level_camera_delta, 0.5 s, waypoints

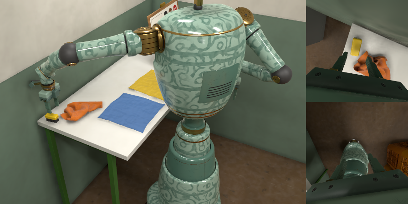R 418 1043 1558, 0 100 0, 92 0 -40, 64. L -514 992 1379, 0 100 0, 34 -1 94, 56. Base. Camera 1075, 0 57 82, 100 0 0

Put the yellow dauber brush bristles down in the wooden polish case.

R500500500 L492501497499499501500 B500500500
